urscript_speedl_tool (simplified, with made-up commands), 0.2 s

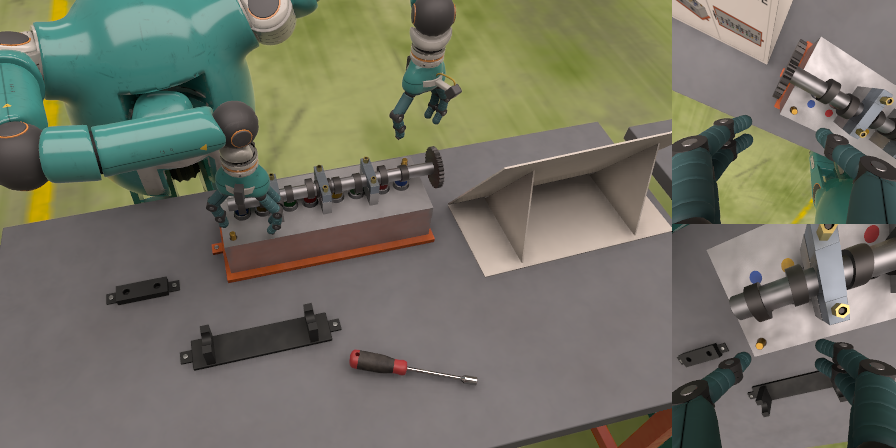R -169 842 677, -4 100 -1, 100 4 -3, 70, tips 0 -45 146, 12 42 147, -12 42 147. L 152 791 883, -2 100 -3, -79 -4 -61, 69, tips 0 44 145, 12 -43 146, -12 -42 147. Base. Camera 991, -1 78 62, 100 1 0

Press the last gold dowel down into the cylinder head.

right: speedl(in_tool([-0.030, -0.082, -0.106, -0.02, 0.03, 0.00]), a=5)
right: rq_move(114)
right: set_thumb([0.000, 0.005, 0.002])
right: set_index([0.000, 0.000, 0.000])
right: set_middle([0.000, 0.000, 0.000])
left: speedl(in_tool([0.009, 0.148, -0.082, 0.01, -0.03, -0.01]), a=5)
left: rq_move(114)
left: set_thumb([0.000, 0.000, 0.000])
left: set_index([0.000, 0.000, 0.000])
left: set_middle([0.000, 0.000, 0.000])
set_base([0.000, 0.000, 0.00])
